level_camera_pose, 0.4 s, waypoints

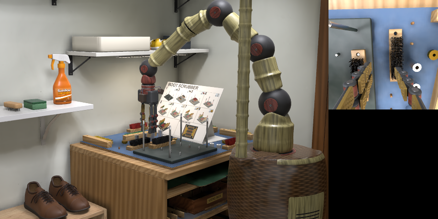R -75 429 2036, -1 100 2, -73 -2 68, 47. Base. Camera 541, 0 17 99, 100 -1 0
R481607759499600502427498568047 B500500500

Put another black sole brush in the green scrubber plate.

R472611761500600500426500568047
